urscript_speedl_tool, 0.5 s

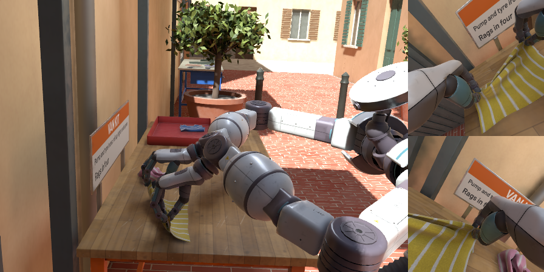R -160 535 1348, -48 88 1, -88 -48 0, 0, tips 22 51 151, 29 70 154, 6 70 153. L -81 540 1115, -15 99 -1, 99 15 -1, 0, tips 22 -52 151, 30 -70 154, 6 -68 153. Base. Camera 1459, 1 26 97, 100 -4 0

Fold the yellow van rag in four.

speedl(in_tool([0.000, -0.025, 0.052, 0.01, 0.00, 0.00]), a=5) # right
rq_move(255) # right
set_thumb([0.000, 0.000, 0.000]) # right
set_index([0.000, 0.000, 0.000]) # right
set_middle([0.000, 0.000, 0.000]) # right
speedl(in_tool([0.000, -0.005, 0.018, -0.06, 0.01, 0.00]), a=5) # left
rq_move(255) # left
set_thumb([0.000, 0.000, 0.000]) # left
set_index([0.000, 0.000, 0.000]) # left
set_middle([0.000, 0.000, 0.000]) # left
set_base([0.000, 0.000, 0.000])
